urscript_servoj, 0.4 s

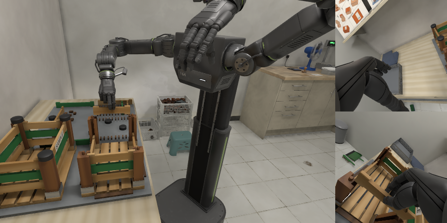R joints 76 65 -84 120 87 -49 -8, 451 -162 226, 0 2 -100, 48 88 2, 4, tips 13 31 105, 19 48 105, 5 48 105, -8 36 47, -18 35 43. L joints -12 128 32 108 108 -62 39, 491 288 499, 0 0 -100, -100 0 0, 81, tips 13 10 103, 18 -89 104, 3 -90 105, -11 -90 102, -24 -88 86. Torso joints 837. Base. Camera 813 531 570, -64 -64 -42, -72 69 7
servoj([1.3223, 1.1399, -1.4671, 2.0961, 1.5133, -0.8580, -0.1480]) # right
rq_move(241) # right
set_thumb([0.013, 0.031, 0.105]) # right
set_index([0.019, 0.048, 0.105]) # right
set_middle([0.005, 0.048, 0.105]) # right
set_ring([-0.008, 0.036, 0.047]) # right
set_little([-0.018, 0.035, 0.043]) # right
servoj([-0.2171, 2.2307, 0.5657, 1.8828, 1.8781, -1.0808, 0.6813]) # left
rq_move(0) # left
set_thumb([0.013, 0.010, 0.103]) # left
set_index([0.018, -0.089, 0.104]) # left
set_middle([0.003, -0.090, 0.105]) # left
set_ring([-0.011, -0.090, 0.102]) # left
set_little([-0.024, -0.088, 0.086]) # left
set_torso([0.837])
set_base([0.000, 0.000, 0.0000])

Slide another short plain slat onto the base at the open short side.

servoj([1.3080, 1.1220, -1.4732, 2.0657, 1.5362, -0.8608, -0.1866]) # right
rq_move(255) # right
set_thumb([0.014, 0.043, 0.101]) # right
set_index([0.019, 0.041, 0.102]) # right
set_middle([0.005, 0.042, 0.102]) # right
set_ring([-0.008, 0.036, 0.046]) # right
set_base([0.000, 0.000, 0.0003])
